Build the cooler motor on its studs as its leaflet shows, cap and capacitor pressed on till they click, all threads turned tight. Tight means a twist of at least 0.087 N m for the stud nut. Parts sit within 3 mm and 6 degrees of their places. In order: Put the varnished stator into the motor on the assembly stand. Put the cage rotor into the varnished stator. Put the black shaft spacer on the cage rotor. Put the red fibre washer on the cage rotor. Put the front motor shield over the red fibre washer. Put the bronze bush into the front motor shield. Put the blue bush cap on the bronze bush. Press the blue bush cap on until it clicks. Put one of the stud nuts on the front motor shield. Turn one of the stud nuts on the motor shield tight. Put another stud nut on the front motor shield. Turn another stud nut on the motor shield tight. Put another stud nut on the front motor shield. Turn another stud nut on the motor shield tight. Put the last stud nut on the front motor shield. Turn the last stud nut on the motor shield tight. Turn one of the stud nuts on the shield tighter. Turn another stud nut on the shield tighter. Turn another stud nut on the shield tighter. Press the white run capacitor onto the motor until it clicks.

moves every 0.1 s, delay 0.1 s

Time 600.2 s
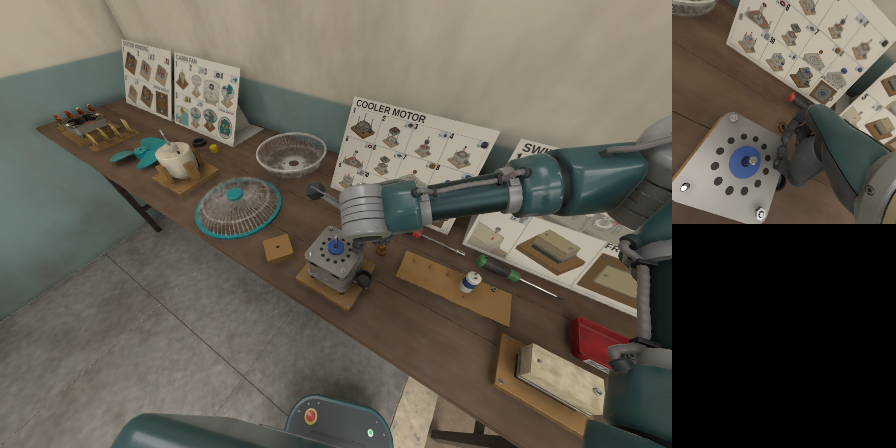C550 R517609327487599497554510584000t519535606i520556608m506545562r490543556l478542551e586532290

R500501499508442502500t500498500i499502500e542501465
R499500499508441502500t500497500i500502500
R498500499507451502500t500496500i499504500
R498500499506462502500t500499500e512493484
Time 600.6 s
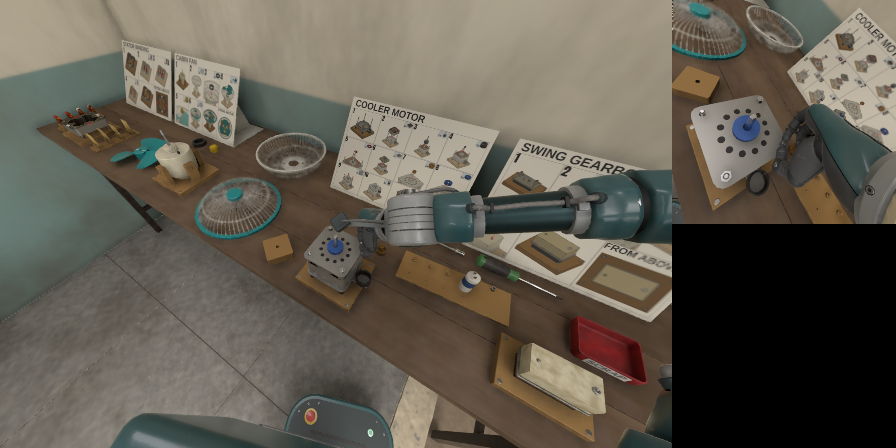C550 R517609327487599496482502598005t519533606i519559608m506545562r490542556l478542551e601532278

R498500499505467501500e502480491
R499500499505469501500e493474497
R499499501504474501500
R499499501504479501500e504505498
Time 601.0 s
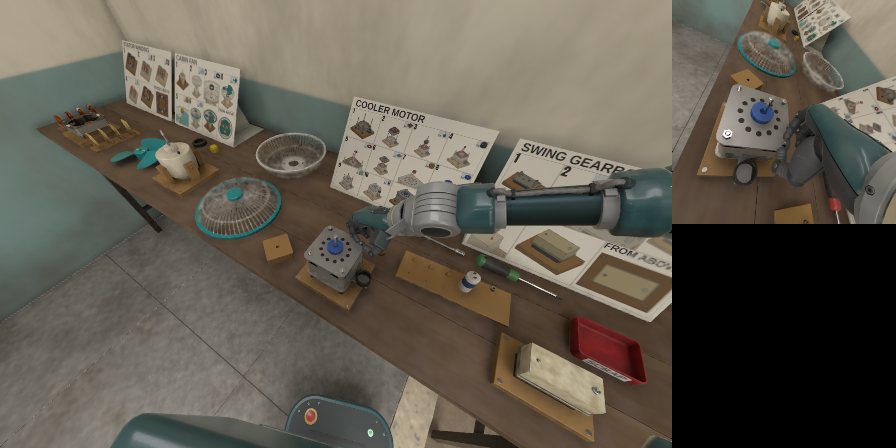C550 R517610327488599496435495576007t519532606i518562608m506545562r490542556l478542551e602526274

R499499500504480501500m500500501r500500501l500500501e514533497
R500500499503480501500t499500500i500501500m500499505r500500503l500498504e518545496
R498499499503479501500m500498507r500499503l500499503e513545498
R497499499503476501500t499500500m500498507r500499506l501498505e507547501
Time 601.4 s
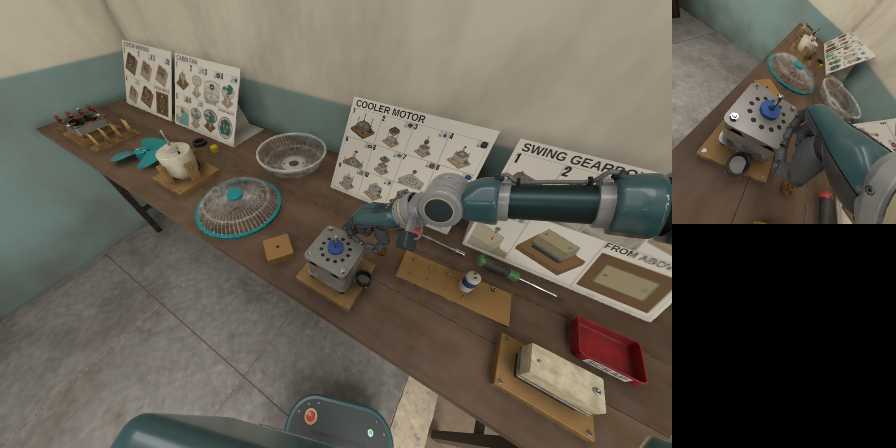C550 R517609327488599497416491553007t519532606i518562608m506545564r490542557l478541552e606534273

R497499499504468501500m500500506r500499505l500500503
R499499499505461502500t499500500m500500505l500500503
R498499499507453502500m500500502r500500502l500500502e483546518
R498500499508446502500m500500502r500500502
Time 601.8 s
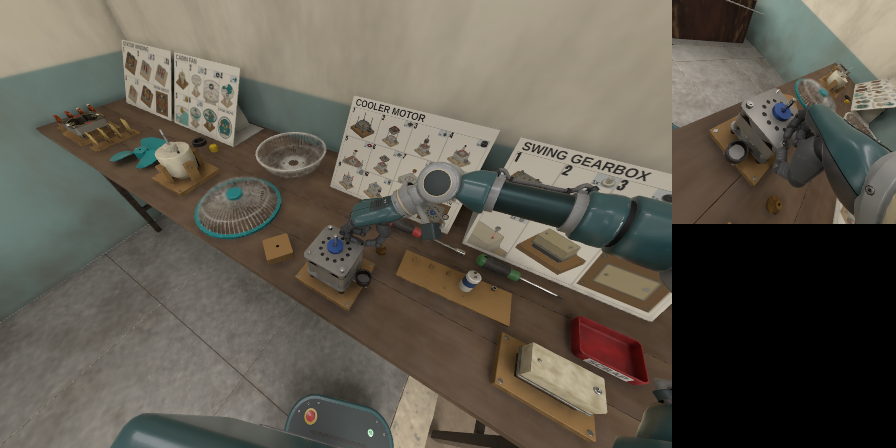C550 R517608327488599497401488511006t518532606i518563608m506543572r490540563l478540557e606550276

R498501499508442502500r500500502e463518533
R497500499508441502500l501500501
R497499499506454501500
R498500499503477500500e481496514
